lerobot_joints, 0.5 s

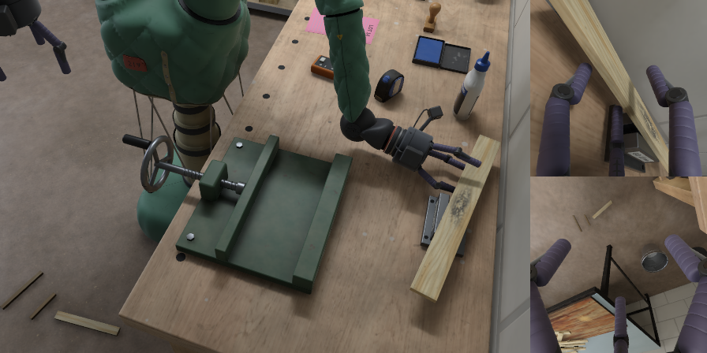R joints -31 38 6 70 -17 78 37, 549 64 301, 0 0 -100, 0 100 0, 102. L joints 62 13 76 45 -158 60 71, 310 816 46, 15 98 -12, 2 12 99, 66. Torso joints 264. Camera 996 627 785, -58 -21 -79, -34 94 0
{"right_j1.pos": -31.3, "right_j2.pos": 37.9, "right_j3.pos": 5.7, "right_j4.pos": 69.9, "right_j5.pos": -17.4, "right_j6.pos": 77.8, "right_j7.pos": 36.7, "right_grip.pos": 100, "left_j1.pos": 61.6, "left_j2.pos": 13.4, "left_j3.pos": 76.0, "left_j4.pos": 44.9, "left_j5.pos": -158.1, "left_j6.pos": 60.2, "left_j7.pos": 70.9, "left_grip.pos": 65, "t1.pos": 263.9}

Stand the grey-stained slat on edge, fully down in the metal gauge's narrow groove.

{"right_j1.pos": -31.3, "right_j2.pos": 37.9, "right_j3.pos": 5.7, "right_j4.pos": 69.9, "right_j5.pos": -17.4, "right_j6.pos": 77.8, "right_j7.pos": 36.7, "right_grip.pos": 100, "left_j1.pos": 61.8, "left_j2.pos": 15.1, "left_j3.pos": 74.8, "left_j4.pos": 43.6, "left_j5.pos": -158.3, "left_j6.pos": 59.6, "left_j7.pos": 70.5, "left_grip.pos": 26, "t1.pos": 263.9}
